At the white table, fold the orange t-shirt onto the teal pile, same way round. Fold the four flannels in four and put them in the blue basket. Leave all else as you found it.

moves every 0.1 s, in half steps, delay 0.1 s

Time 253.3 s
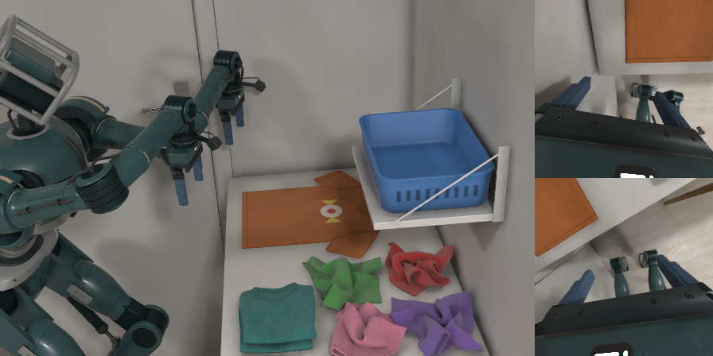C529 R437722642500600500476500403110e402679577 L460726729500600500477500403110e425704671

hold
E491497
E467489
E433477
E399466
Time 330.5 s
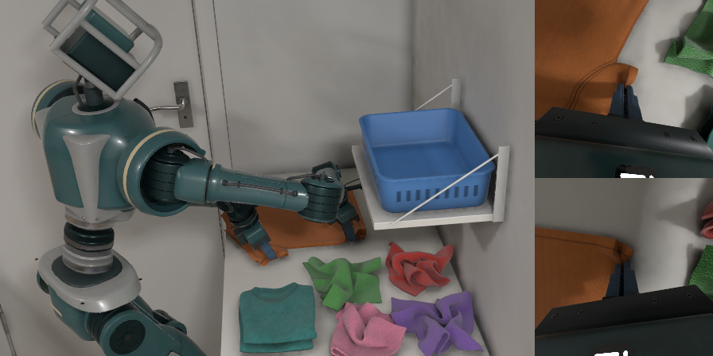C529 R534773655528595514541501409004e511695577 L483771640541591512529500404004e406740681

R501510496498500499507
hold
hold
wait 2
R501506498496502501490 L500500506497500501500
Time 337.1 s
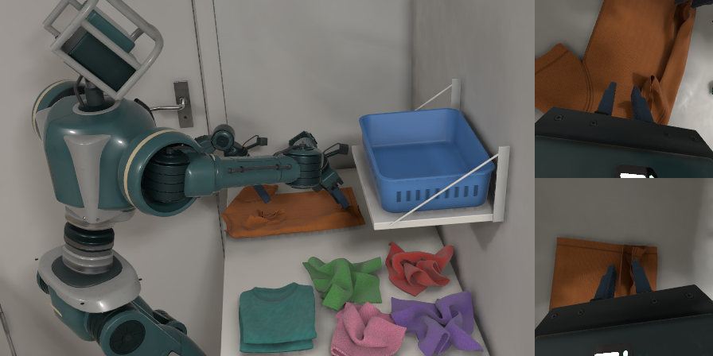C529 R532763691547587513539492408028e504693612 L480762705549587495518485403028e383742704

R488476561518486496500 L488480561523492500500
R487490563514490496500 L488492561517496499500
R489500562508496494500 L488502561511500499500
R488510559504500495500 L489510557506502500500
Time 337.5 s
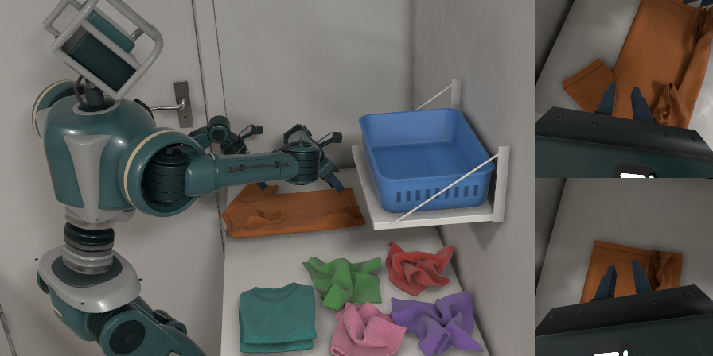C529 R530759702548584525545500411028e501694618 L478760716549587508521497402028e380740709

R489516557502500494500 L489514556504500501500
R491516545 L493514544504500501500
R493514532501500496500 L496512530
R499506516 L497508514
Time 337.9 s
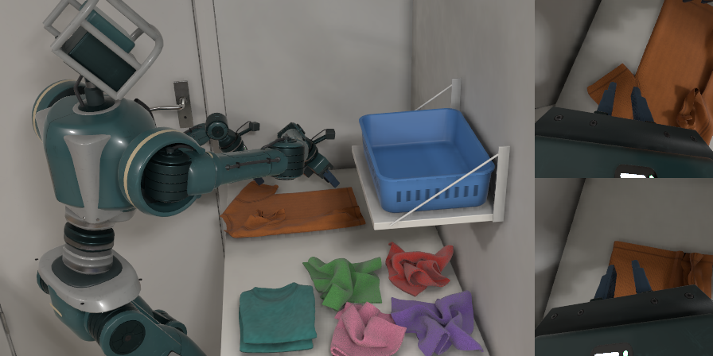C529 R527762713551582525545500411028e493696628 L476762726549587510520500402028e378739712

hold
R500500500
L500500500
L499500497500500500472
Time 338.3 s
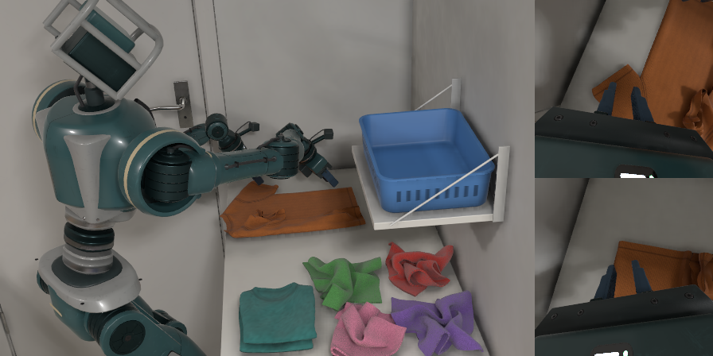C529 R527763714552582526545500411028e492696629 L476763727549587510520500402028e378739712

L499494485499500502500
L500488470
L501482448501502504500
L498480432499502508500
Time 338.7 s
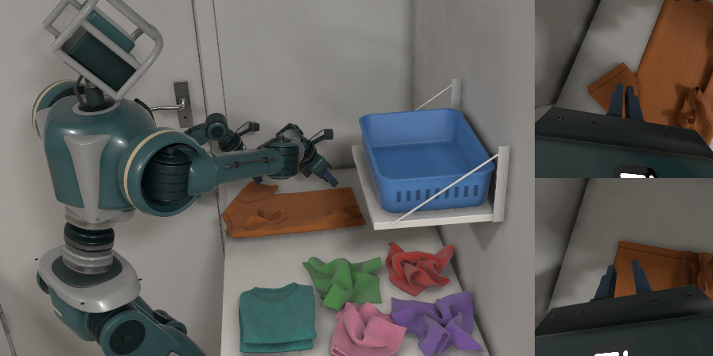C529 R527763714552582526545500411028e492696629 L475761721547588510520500402000e379739711

L499480422497502508500
L499486422497502508500
L499492422499502508500
L499496422499502508500
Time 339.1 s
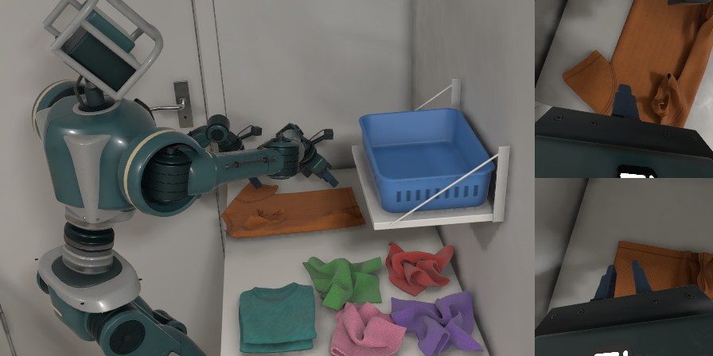C529 R527763714552582526545500411028e492696628 L475758705542590508519500402000e384741706

L498502419499502510500
L497506421498502512500
L499510422498502512500
L499516423496502511500
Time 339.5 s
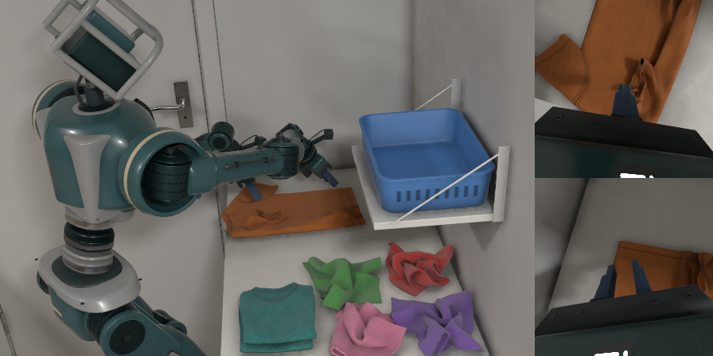C529 R527763714552582526545500411028e492696629 L475759689536593507517501402000e390742699

L499530428497500509500
L499542441497500508500
L499544460
L499538478
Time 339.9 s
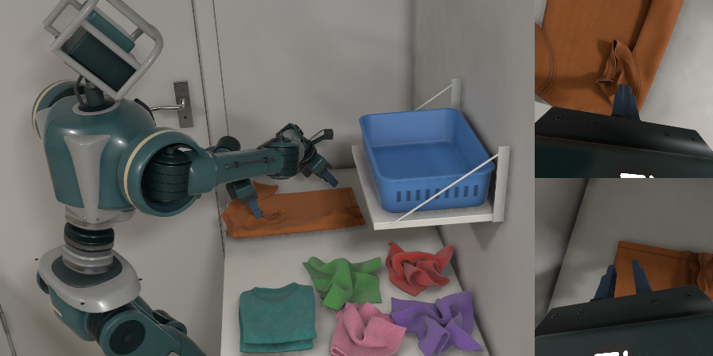C529 R527763714552582526545500411028e492696629 L475766676530595505517500401000e392744692

L501522492
hold
hold
L500500500
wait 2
L500502500
L500504500
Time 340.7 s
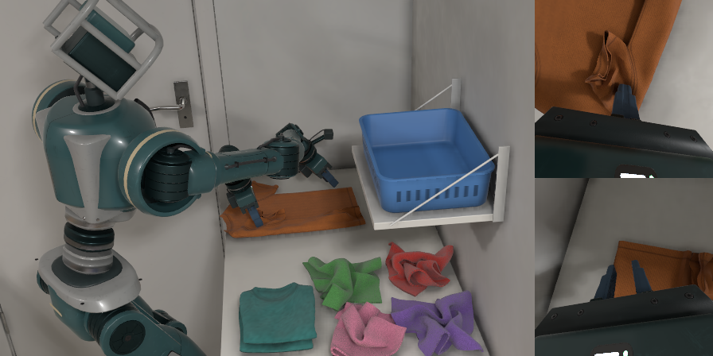C529 R527763714552582526545500411028e492696628 L475769675531595505517500401000e391745692

hold
L500504500
hold
L500504500
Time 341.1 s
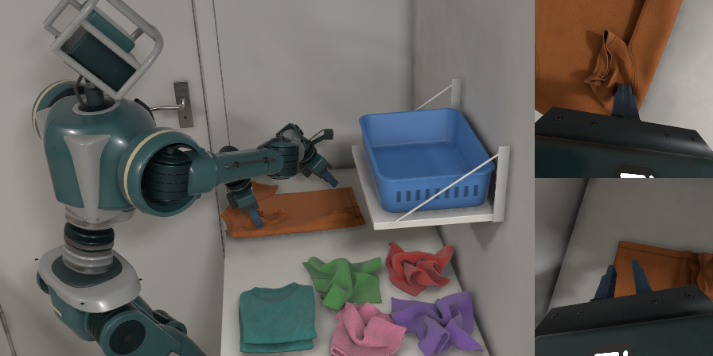C529 R527763714552582526545500411028e492696628 L475770675530595505517500401000e390745692

hold
L500504500
hold
hold
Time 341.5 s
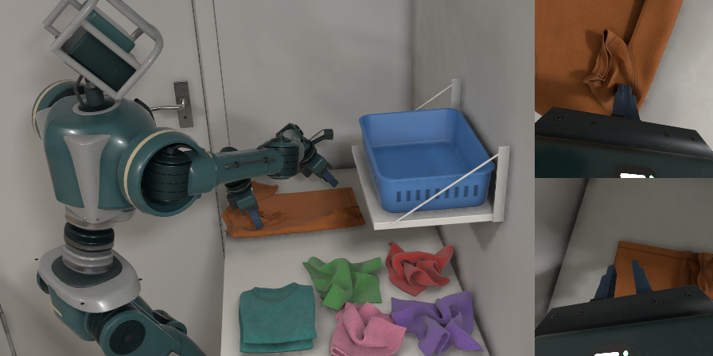C529 R527763714552582526545500411028e492696628 L475771675531595505517500401000e390745691

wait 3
L500502500
L500504500
hold
L499504502
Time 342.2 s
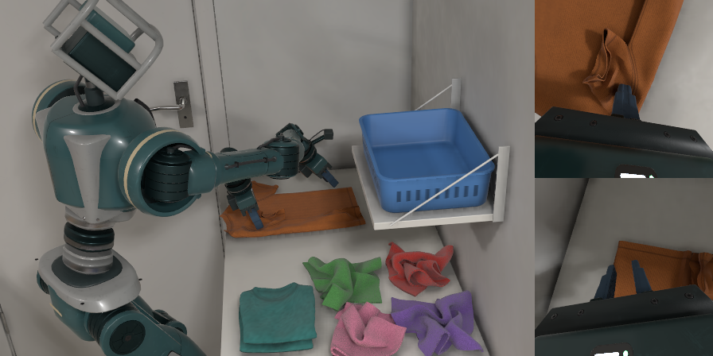C529 R527763714552582526545500411028e492696628 L475771675531595505517500401000e390745691

hold
hold
L499504502502500501540
L498502512502500501540
L495502526500500500540
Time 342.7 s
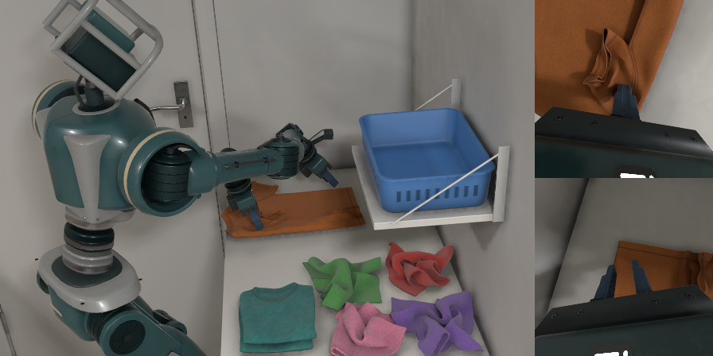C529 R527763714552582526545500411028e492696628 L475771676531595506517500401007e390745692

L495502528500500500540
L496504524500500500540
L495504520500500500540
L496502518499500502540
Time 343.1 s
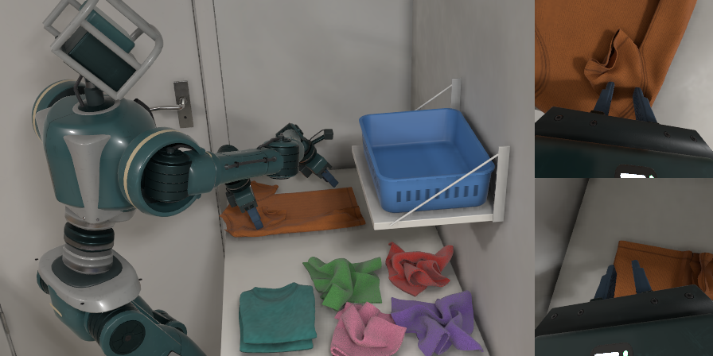C529 R527763714552582526545500411028e492696628 L474771681531595505517500401043e388745694

L496502518499500502540
L498502518500500500536
L498502518
L497502516
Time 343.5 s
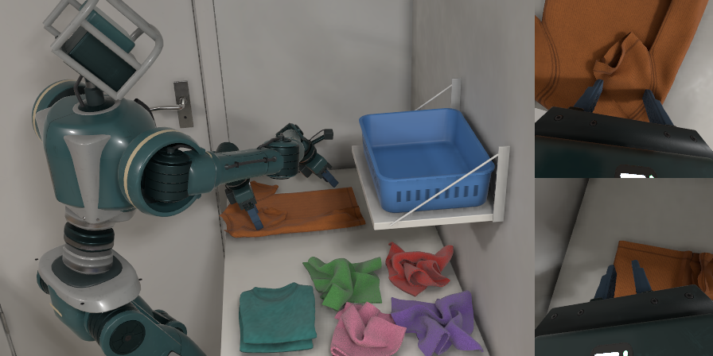C529 R527763714552582526545500411028e492696628 L473771685531595505517500401079e387745696

L499502510
hold
L499502502
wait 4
L499486502
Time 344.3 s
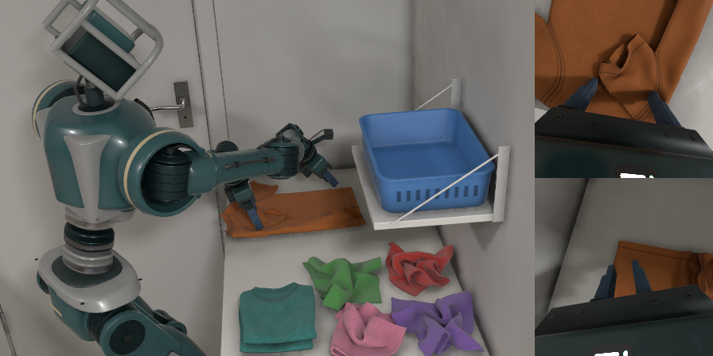C529 R527763714552582526545500411028e492696628 L473771686531595505517500401088e386744697

L500470506
L506454521502500494500
L507452541503500491500
L508464562502498488500
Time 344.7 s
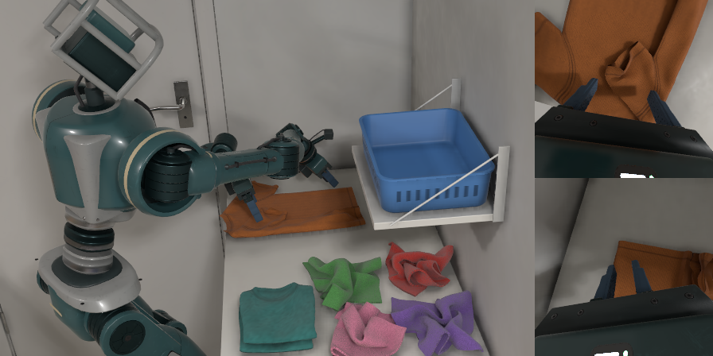C529 R527763714552582526545500411028e492696628 L474763690534594506517500401088e387743700

L509478573502498488500
L509488579502498488500
L508492581504498489500
L506500582503498491500
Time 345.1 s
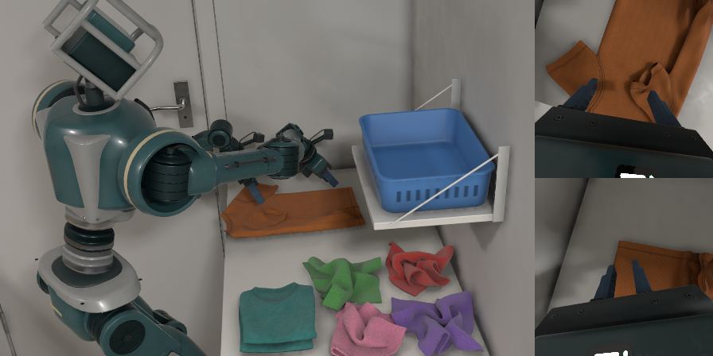C529 R527763714552582526545500411028e492696628 L475760708542590509519501402088e384741706

L506506580501498490500
L505514580501498490500
L504520575503498492500
L503520560502498494500
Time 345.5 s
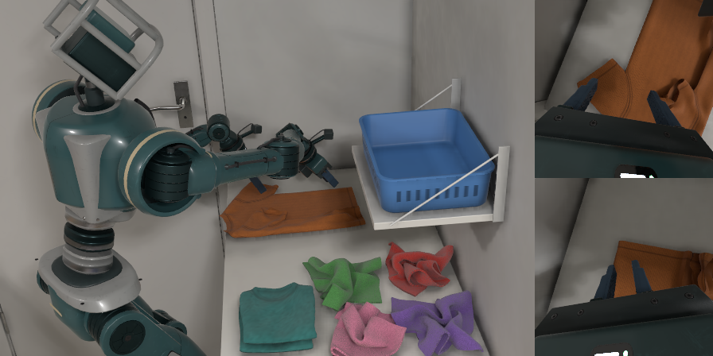C529 R527763714552582526545500411028e492696628 L476763724547588510520501402088e379739711

L502516543502500494500
L501510522
hold
hold
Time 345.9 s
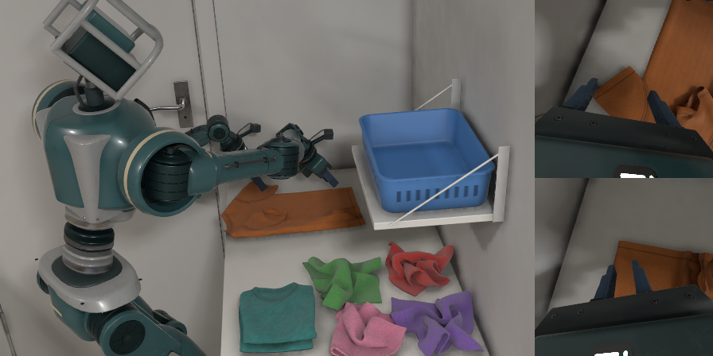C529 R527763714552582526545500411028e492696628 L477765728549587511520501402088e378738712

hold
R503504503500500500503 L500502500500498500460
R507508504 L499506502500498500460
R510514508 L499510502500500500460
R514516509 L501512504500500500460
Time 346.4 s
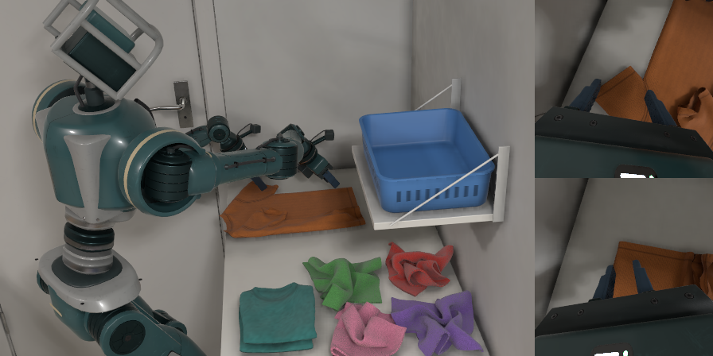C529 R529765715551582526545500411031e491697630 L476766729549587511520501402064e378739712

R516518510 L501512504498500499460
R516518510 L501512504
R516518510499500502500 L501512504
R516516510 L501514503
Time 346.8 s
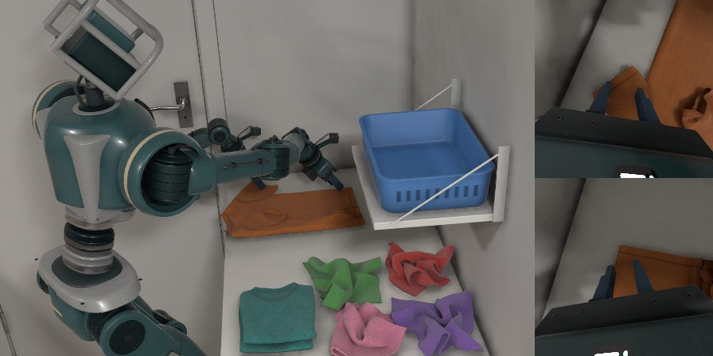C529 R532768717551582525545500411031e485700634 L477768729549587510521500402033e377739712

R512514508 L501512503
R507512504 L499508502
hold
R501500503
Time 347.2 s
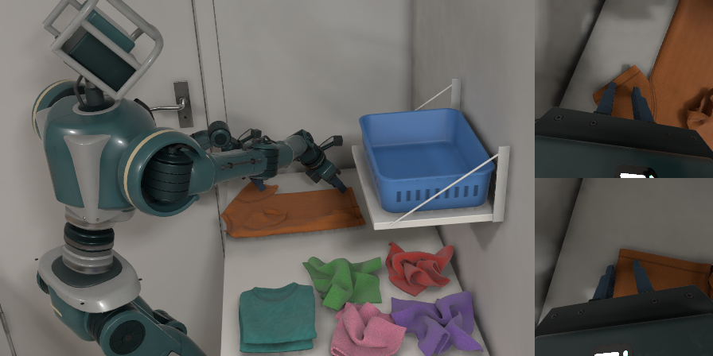C529 R533771718551582525545500411031e480701638 L477770730549587510520500402029e377739711

hold
hold
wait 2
R503504499 L500504500
R501508498 L500508500
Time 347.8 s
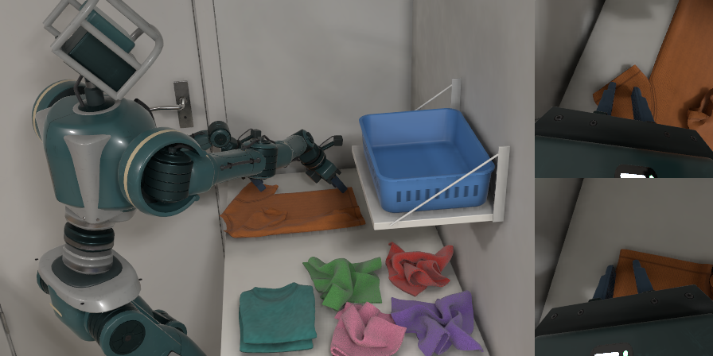C529 R534771718551582526545500411031e479701638 L477770730549587510521500402029e377739711

R500510500 L500510500
R499508502 L500510500500500500497
R499508502502500501497 L500512500
R500508500 L498514499
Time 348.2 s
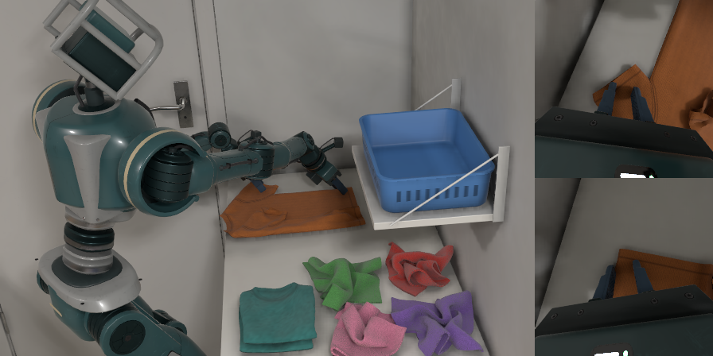C529 R534772718551582526545500411031e477702640 L477771730550586510520500402026e377739711

R500512500
hold
hold
L500514500499498504503
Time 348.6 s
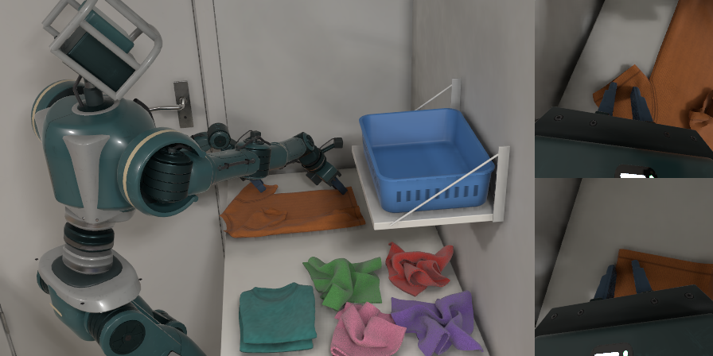C529 R534772719551582526545500411028e475702641 L477771730550586511520500402026e377739711

R499510497
hold
L498512499
hold
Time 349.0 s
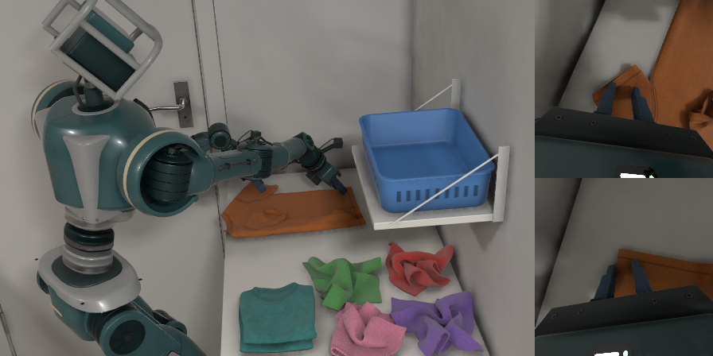C529 R534772718551582526545500411028e477702640 L477771730550586511521500402029e377739711

hold
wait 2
R500510500499502502497 L498512499499500502497
hold
hold
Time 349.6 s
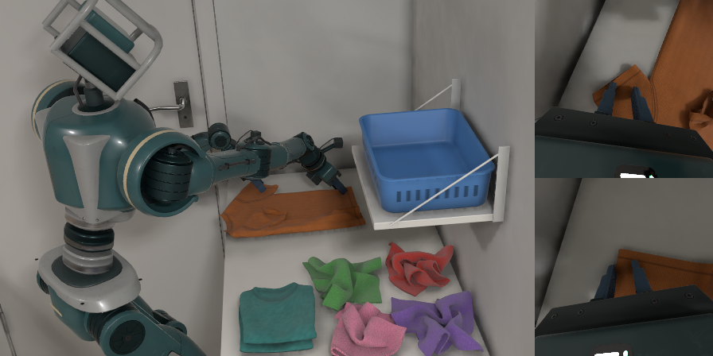C529 R534772719552582526544500410026e474702641 L477771730550586511521500402026e377739711

R498508499499498502497 L498514499499500504497
hold
R499510497499500502497 L498514499499500502497
L498512499
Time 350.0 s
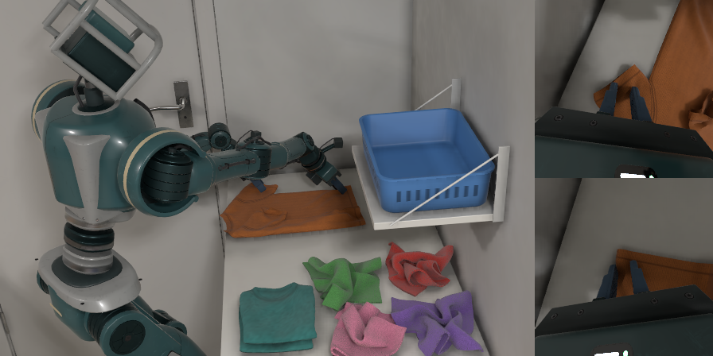C529 R534772718551582526545500411020e476702640 L477771730550586511521500402021e377739711

R498510499500500500497 L497512501499500504497
hold
R498510499499500502497 L500512500499500502497
hold
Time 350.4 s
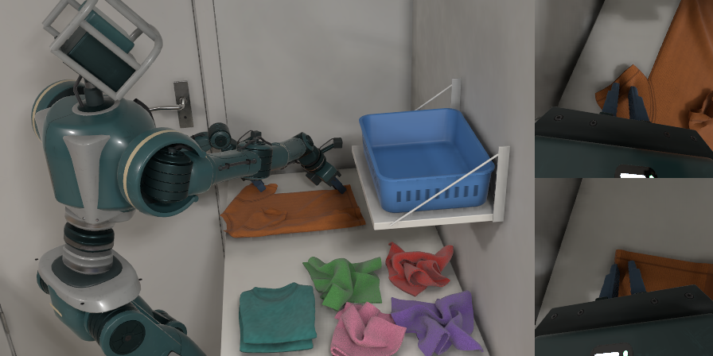C529 R534772718552581526545500411015e476702640 L477771730549586511521500402015e377739711

R498508499499500502497 L498514499499500502497
hold
R500510500499500502497 L498512499499500504497
hold
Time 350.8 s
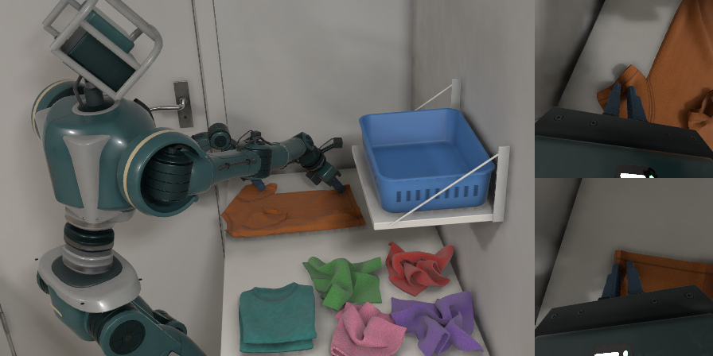C529 R534772718552582526545500411009e475702641 L477771730549586511521500402010e377739711

R498510499499500502497 L497512501499500502497
hold
L497514501499500502497
hold
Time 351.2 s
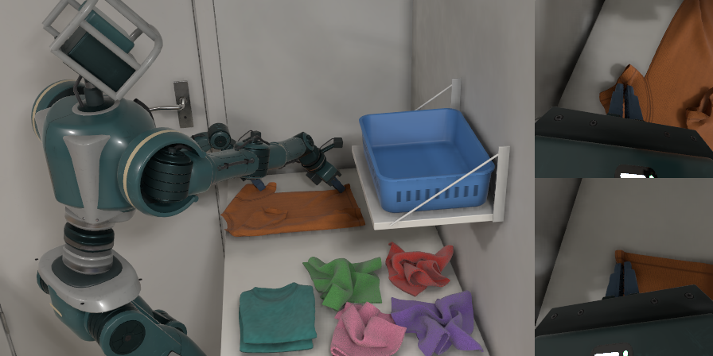C529 R534772719552582526545500411004e475702641 L477771730550586511521500402002e377739711

hold
L498512499
hold
L498512499499500504507
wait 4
R499504497501500503500 L499504497501500503490
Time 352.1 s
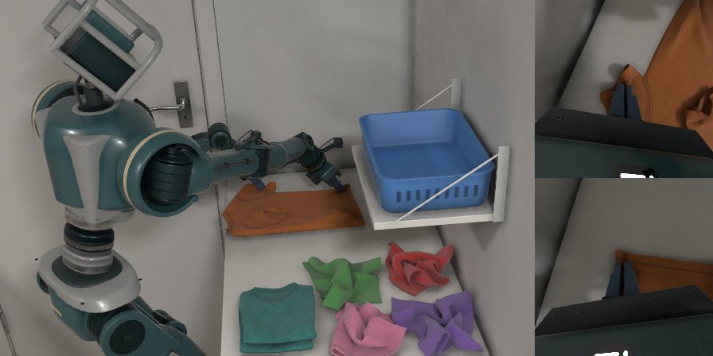C529 R534772719552582526545500411004e475702641 L477771730549586511521500402002e377739711

R499498496502500505500 L498492493503500503500
R501492492506498506500 L500476487504500506500
R499482491508496507500 L502462482509500505500
R502478488510496508500 L501458477511500506500
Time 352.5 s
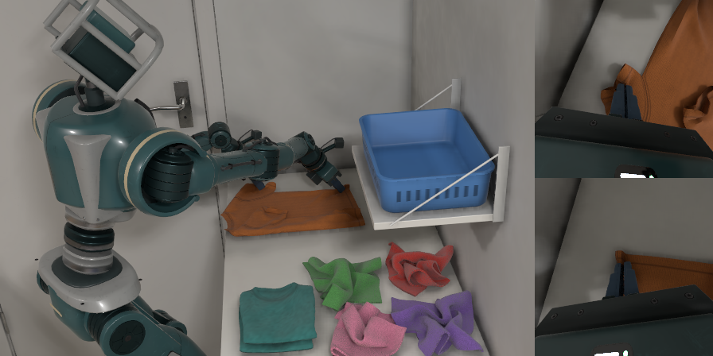C529 R533771718549582529546504411004e485701633 L477768728547587513521504402002e379739711

R502480488509496510500 L501462473511500506500
R501484485508496509500 L500466468509500505500
R499484485508496507500 L500472462509500505500
R499486483507498504500 L501476460509498505500
